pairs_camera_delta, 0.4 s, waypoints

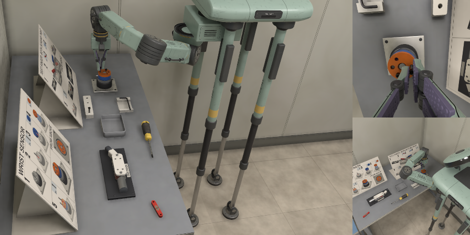R -343 -237 1887, -11 80 59, -98 2 -22, 5. Base. Camera 1075, 11 -80 -59

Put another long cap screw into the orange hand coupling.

position x=-1 y=+8 z=+6 rotation rx=-0.4 ry=+0.0 rz=-0.1 grip=-5 | base forward=+0 left=+0 turn_left=+0.0
